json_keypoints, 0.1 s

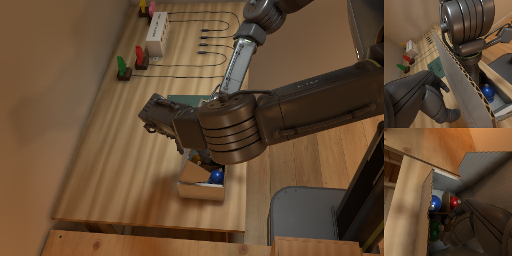R 443 38 66, -10 -30 -95, 64 71 -29, 9, tips 13 24 104, 13 55 105, 5 37 63, -8 34 55, -18 33 51. L 518 88 187, -12 25 -96, -6 96 26, 25, tips 12 -13 104, 12 -66 105, 5 -37 62, -8 -34 56, -18 -33 50. Base. Camera 344 646 983, 15 -61 -78, -99 -12 -10
{"right": {"points": [455.0, 74.2, 179.8, 433.4, 28.0, 70.2, 452.1, 48.9, 61.6], "thumb": [12.8, 23.7, 104.2], "index": [13.1, 54.6, 105.2], "middle": [4.9, 36.6, 62.6], "ring": [-8.2, 33.9, 55.4], "little": [-18.2, 32.8, 50.5]}, "left": {"points": [532.2, 57.9, 302.2, 516.2, 110.1, 193.0, 519.1, 66.3, 181.1], "thumb": [12.5, -13.1, 104.2], "index": [12.1, -65.5, 104.9], "middle": [5.3, -36.8, 62.5], "ring": [-7.9, -33.9, 55.7], "little": [-18.1, -33.0, 49.7]}, "base": [0.0, 0.0, 0.000]}

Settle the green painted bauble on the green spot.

{"right": {"points": [453.9, 74.1, 176.1, 432.6, 27.9, 66.4, 451.3, 49.0, 57.9], "thumb": [12.9, 23.5, 104.2], "index": [12.9, 54.8, 105.3], "middle": [4.8, 36.6, 62.9], "ring": [-7.6, 33.9, 55.5], "little": [-18.1, 32.8, 50.6]}, "left": {"points": [532.2, 57.9, 302.2, 516.3, 110.1, 192.9, 519.1, 66.4, 181.0], "thumb": [12.3, -12.7, 104.2], "middle": [5.2, -36.8, 62.6], "ring": [-8.0, -33.9, 55.9], "little": [-17.6, -32.8, 49.3]}, "base": [0.2, 0.1, 0.000]}
